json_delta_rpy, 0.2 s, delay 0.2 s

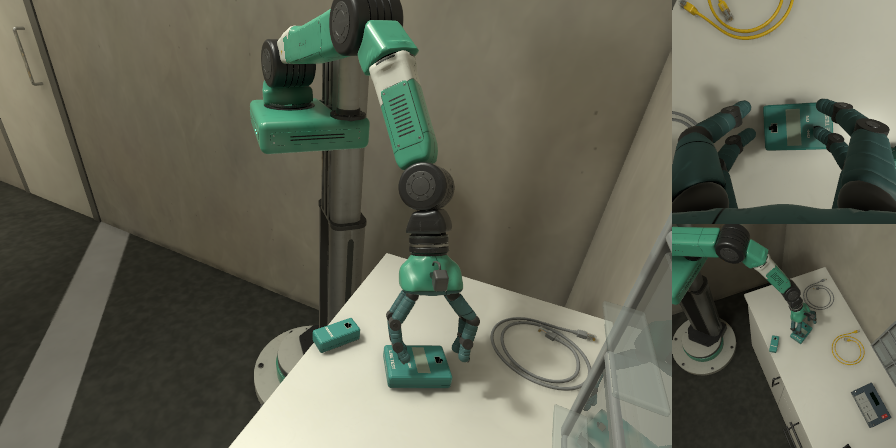R -36 691 62, 7 45 -89, 95 -29 -7, 71, tips 18 -44 147, 18 44 146, -18 43 146, -18 -44 146. Camera 231 1047 508, -25 -84 -48, -96 27 2

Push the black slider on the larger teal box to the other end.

{"arm": {"position": {"x": 1.9, "y": 6.3, "z": -0.3}}}
